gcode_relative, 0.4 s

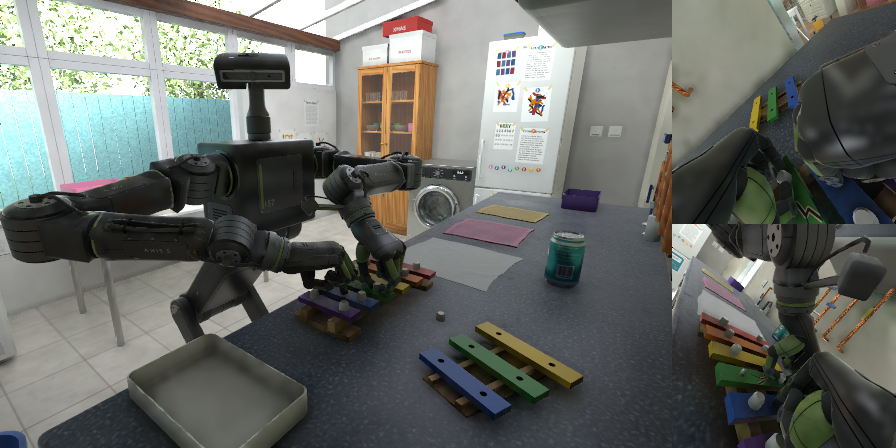R 447 -186 52, 29 40 -87, 51 70 50, 0, tips 21 44 80, 19 47 124, 6 44 75, -10 40 66, -22 39 60. L 489 -130 39, 7 -2 -100, -98 18 -8, 3, tips 18 -33 107, 18 -58 109, 7 -44 67, -9 -40 59, -21 -39 54. Base. Camera 813 -671 352, -60 75 -28, 79 62 0

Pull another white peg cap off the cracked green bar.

T1 G91 G1 X-0.8 Y0.4 Z0.5
T2 G91 G1 X0.1 Y0.2 Z10.4 A0.2 B0.2 C0.0 S0.0
T2 M100 (index) 0.9 0.4 -0.9
T2 M100 (middle) 0.0 0.0 -1.8
T2 M100 (ring) -0.9 -0.9 -0.6
T2 M100 (little) -0.3 -0.8 -1.0
